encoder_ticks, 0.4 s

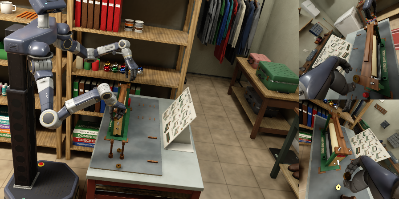R joints 55 48 -59 96 64 -85 -29, 498 -210 220, 0 0 -100, 64 77 -1, 20, tips 15 28 124, 24 63 125, 6 63 125, -10 42 56, -22 41 51. L joints 52 62 -56 86 74 -85 -30, 540 246 277, 1 2 -100, -65 76 1, 35, tips 15 -21 124, 23 -72 125, 7 -72 125, -10 -40 66, -21 -39 60. Torso joints 667. Base. Camera 585 -1648 1114, 6 89 -46, 99 1 14
2674,2596,1382,3139,2782,1078,1717,20,15,28,124,24,63,125,6,63,125,-10,42,56,-22,41,51,2643,2755,1415,3022,2891,1075,1701,35,15,-21,124,23,-72,125,7,-72,125,-10,-40,66,-21,-39,60,667,0,0,2048

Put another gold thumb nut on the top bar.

2486,2702,1412,3093,2768,1098,1879,5,16,41,121,23,55,123,6,58,123,-10,42,56,-21,41,51,2644,2754,1415,3024,2891,1075,1702,36,16,-21,124,23,-72,125,7,-72,125,-10,-40,66,-21,-39,60,667,0,0,2048
